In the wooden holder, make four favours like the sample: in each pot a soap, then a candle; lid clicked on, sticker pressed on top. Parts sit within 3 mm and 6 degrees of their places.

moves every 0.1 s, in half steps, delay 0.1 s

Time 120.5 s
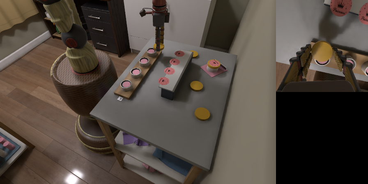C549 R517627444500600500480500402058e428503444

R459508507
R470508503
R484512501
R494516499
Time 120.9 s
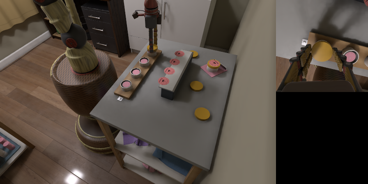C549 R509629446500600500480500402058e422503445

R498516500
R498514498
R496514499
R496514499502500500500
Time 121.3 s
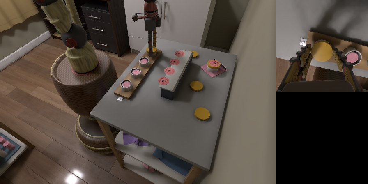C549 R508633446500600500480500402058e424503445

R496512499
R496516499
R496518499
hold
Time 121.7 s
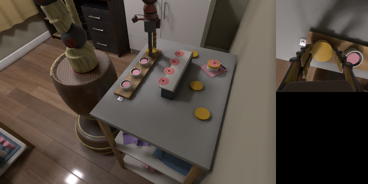C549 R508634446501600500480500402058e424503445

hold
R494522499
R494526499
hold
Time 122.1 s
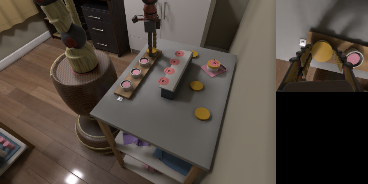C549 R508635446501600500480500402058e425504445

R494518499
hold
hold
R496500499
R498490498500500502511
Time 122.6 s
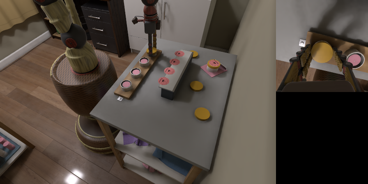C549 R508635446500600500480500402057e425504445

R498488498
hold
hold
hold
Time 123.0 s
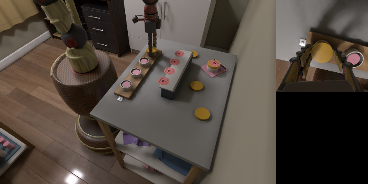C549 R508634446500600500480500402061e425503445

hold
R500494498
R502474498
R510454498500498500506
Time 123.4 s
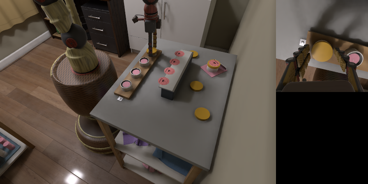C549 R508634446500600500480500402069e425503445

R538446495500494498500
R570452493500488500500
R594462491500486500500
R604472491500484500500
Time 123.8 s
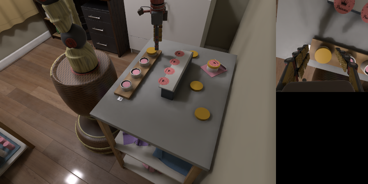C549 R519623445500600500486500401075e427503445

R606484489500484500500
R606492489500484498500
R606496489500484498500
R604496491500484498500
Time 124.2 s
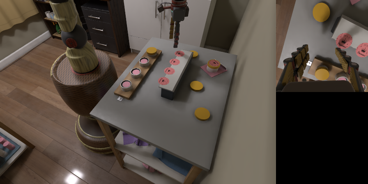C549 R545621443499600500499500400075e450508444

R598498490500484498500
R586498493500486498500
R564496493499490496500
R540496495499494496500
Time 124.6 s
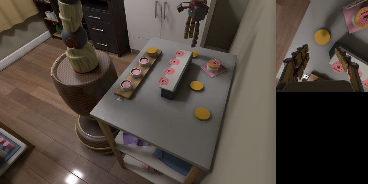C549 R563621441499600500509500400074e465515443

R518496497
hold
hold
hold
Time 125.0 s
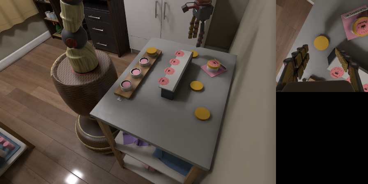C549 R566621441500600500510500401074e467516443

R500516500
R500536500
R500554500
R500558500
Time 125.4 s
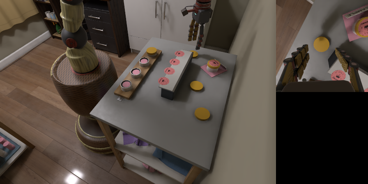C549 R566628441500600500510500401074e470518443

R496558501
R496554499502498500491
R498540498
R498528498500500500500
